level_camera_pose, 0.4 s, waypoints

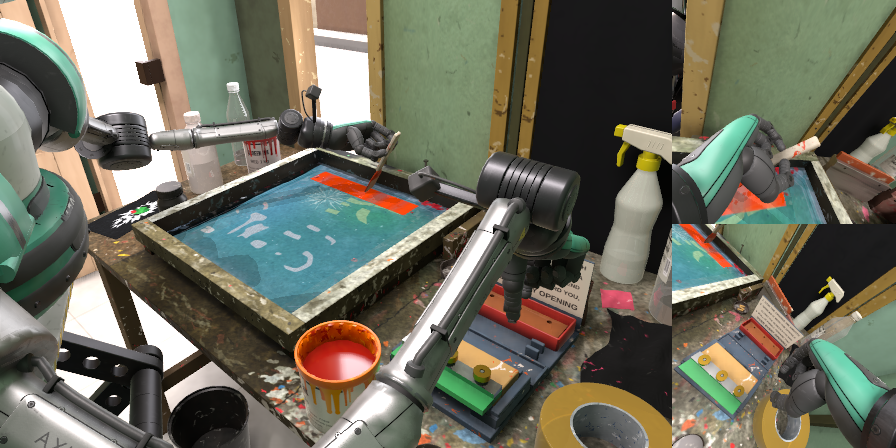R 187 401 481, -1 100 1, 56 0 83, 18, tips 15 23 124, 15 70 126, 6 43 74, -10 40 66, -22 39 59. L 86 444 1029, 73 43 -54, -62 9 -78, 4, tips 16 -33 107, 18 -59 109, 7 -45 63, -10 -43 56, -22 -41 51. Base. Camera 597, -3 51 86, 100 7 0
R547600370499600501556500583018t500500500i500500500m500500500r500500500l500500500 L522611507573543446438509422004t500500500i500500500m500500500r500500500l500500500 B500500500

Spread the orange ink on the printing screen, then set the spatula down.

R547600370500600501556500583018r500501500l501500500 L525611503573543446438509422000t501488494i502512493m500501500l500500501
